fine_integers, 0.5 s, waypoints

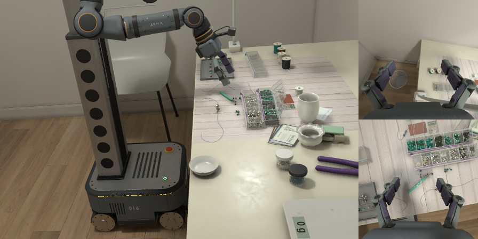R 442 -320 80, 46 -9 -88, -20 -98 0, 89. L 575 215 351, 83 0 -56, 10 -98 15, 106. Camera 397 -1546 624, -10 86 -49, 99 6 -9
44228,-32042,8042,29874,-3085,7435,8895,57500,21518,35140,26878,2412,14352,10600

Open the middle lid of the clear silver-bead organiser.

46174,-32064,3486,29875,-3080,7366,3075,57485,21489,35127,26876,2408,14359,10600
